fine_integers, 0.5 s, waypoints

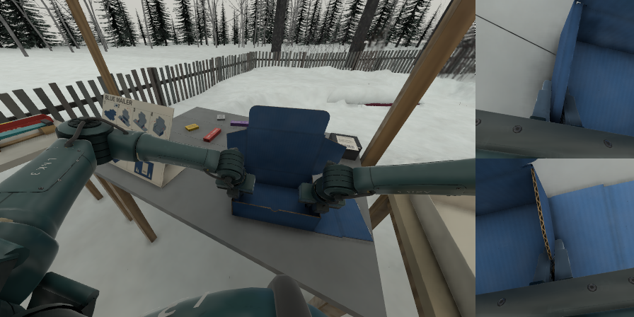R 491 -130 18, 40 1 -92, 3 -100 0, 3. L 475 111 29, 41 0 -91, 1 -100 0, 11. Base. Head 14 37. Camera 111 22 462, 77 20 -61, 25 -97 0
49094,-13009,1787,-30676,-527,-6413,274,47480,11071,2903,30712,190,6514,1147,0,0,0,2505,6533

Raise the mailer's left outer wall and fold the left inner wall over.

49102,-13058,696,-30669,-575,-6432,32,47490,11186,2071,30699,77,6306,441,2,-12,-4,2505,6533
